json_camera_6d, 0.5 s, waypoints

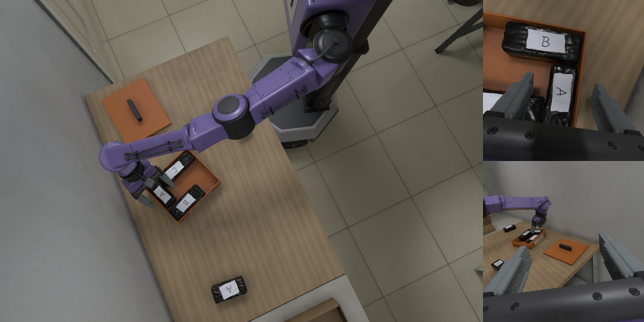R -249 -598 952, -34 94 -8, -94 -34 4, 94. L -251 102 1055, 40 55 73, -71 69 -13, 79. Base. Camera 1118, 0 -18 -98
{"right": {"position": [-0.249, -0.598, 0.952], "rotation": [-0.010, -0.093, -0.996, -0.940, -0.338, 0.041], "gripper": 0.094}, "left": {"position": [-0.251, 0.102, 1.055], "rotation": [0.575, 0.472, -0.668, -0.714, 0.689, -0.128], "gripper": 0.079}, "base": [0.000, 0.000, 0.000]}

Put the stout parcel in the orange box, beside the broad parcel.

{"right": {"position": [-0.249, -0.598, 0.952], "rotation": [-0.010, -0.093, -0.996, -0.940, -0.338, 0.041], "gripper": 0.094}, "left": {"position": [-0.242, 0.110, 1.028], "rotation": [0.522, 0.507, -0.686, -0.767, 0.631, -0.117], "gripper": 0.079}, "base": [0.000, 0.000, -0.001]}
